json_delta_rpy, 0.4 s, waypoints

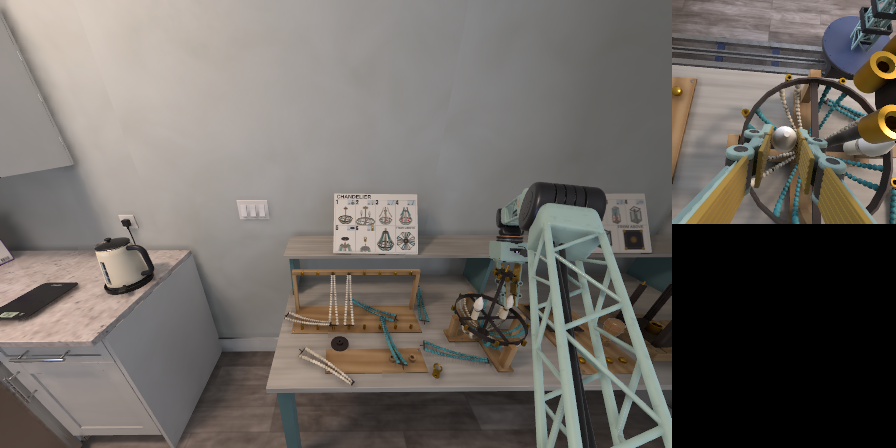R 777 -516 203, -43 4 -90, 7 100 1, 31. Base. Camera 73 209 881, 91 -1 -42, -1 -100 0

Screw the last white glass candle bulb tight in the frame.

{"arm": {"position": {"x": -3.2, "y": -5.5, "z": -0.3}, "rotation": {"roll": -0.2, "pitch": -0.3, "yaw": -42.2}, "grip": 0.16}}
